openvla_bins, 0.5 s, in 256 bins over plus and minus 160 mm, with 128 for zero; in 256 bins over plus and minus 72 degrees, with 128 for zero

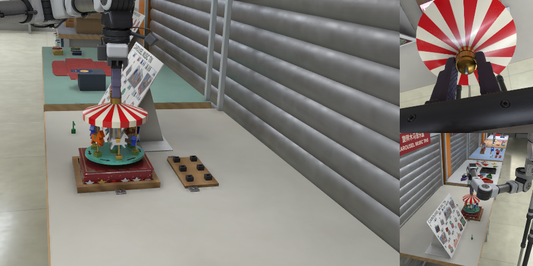R -207 -103 1178, -7 95 31, 22 32 -92, 25. Base. Camera 509, 7 -95 -31

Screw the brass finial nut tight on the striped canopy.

128 128 128 128 129 128 82 128 128 128
